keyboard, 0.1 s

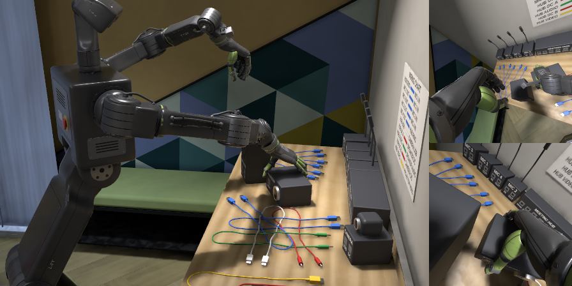R 247 731 1642, -1 99 16, 99 -1 15, 96, tips 15 -22 118, 19 111 120, 4 116 119, -12 117 116, -29 114 96. L 82 384 1694, 0 100 0, -89 0 -46, 20, tips 15 -29 125, 21 -64 125, 4 -64 125, -12 -65 122, -28 -67 109. Base. Camera 794, 0 35 94, 100 0 0

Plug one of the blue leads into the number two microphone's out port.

R> index 1 1 0
